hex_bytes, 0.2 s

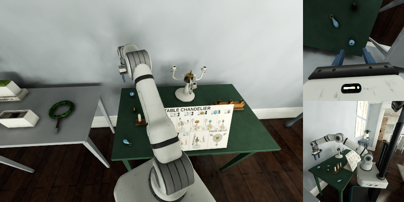R -178 609 777, 0 100 1, -93 0 -37, 56. Base. Head -28 48. Camera 1576, 0 74 67, 100 0 0

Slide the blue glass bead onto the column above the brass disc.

7787B8A517FF8078187CB800800800800800
